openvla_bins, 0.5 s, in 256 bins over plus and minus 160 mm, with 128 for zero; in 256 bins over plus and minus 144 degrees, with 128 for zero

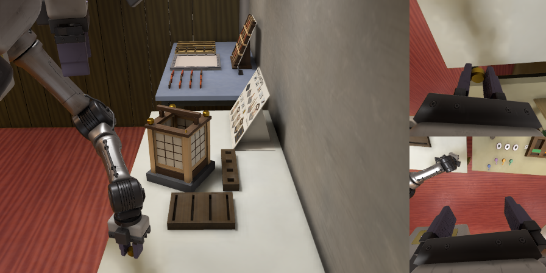R -206 -126 623, 1 89 45, 24 43 -87, 94. L -193 300 1027, 1 89 45, 96 12 -26, 25. Base. Camera 854, -2 -89 -45

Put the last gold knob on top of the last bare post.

128 128 128 128 128 128 255 134 108 144 128 121 124 42 128 128 128
